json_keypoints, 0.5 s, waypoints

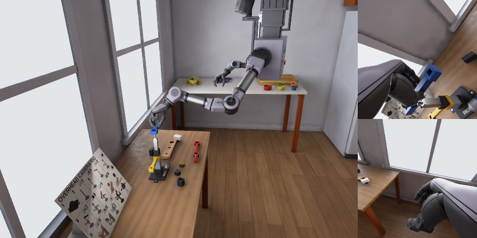R 457 -358 298, -8 46 -88, 99 17 0, 48, tips 15 16 124, 23 78 126, 5 79 125, -11 40 66, -27 38 59. L 524 661 309, -6 40 -92, -98 -22 -3, 9, tips 15 -35 123, 22 -60 125, 5 -59 125, -12 -43 56, -28 -40 51. Base. Camera -196 1803 897, 42 -83 -38, -90 -43 -5
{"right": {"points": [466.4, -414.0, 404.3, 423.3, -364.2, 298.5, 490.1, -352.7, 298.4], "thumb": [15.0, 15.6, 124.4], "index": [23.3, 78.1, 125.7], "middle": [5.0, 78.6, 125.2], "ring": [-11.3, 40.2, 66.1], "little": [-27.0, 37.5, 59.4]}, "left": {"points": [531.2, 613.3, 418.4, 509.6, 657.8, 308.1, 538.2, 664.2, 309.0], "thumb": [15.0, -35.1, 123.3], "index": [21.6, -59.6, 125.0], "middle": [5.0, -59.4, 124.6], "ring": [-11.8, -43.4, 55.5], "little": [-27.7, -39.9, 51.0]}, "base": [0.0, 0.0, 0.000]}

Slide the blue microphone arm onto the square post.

{"right": {"points": [465.4, -416.6, 404.7, 422.3, -366.8, 298.8, 489.1, -355.3, 298.7], "thumb": [15.1, 15.5, 124.4], "index": [23.8, 78.1, 125.7], "ring": [-11.4, 40.3, 65.6], "little": [-27.4, 37.9, 59.0]}, "left": {"points": [530.4, 606.2, 396.7, 513.2, 651.8, 286.6, 532.8, 656.2, 287.2], "thumb": [20.9, -73.4, 101.6], "index": [19.5, -38.4, 115.0], "middle": [5.0, -40.4, 113.6], "ring": [-11.6, -42.8, 55.8], "little": [-27.3, -39.2, 51.4]}}
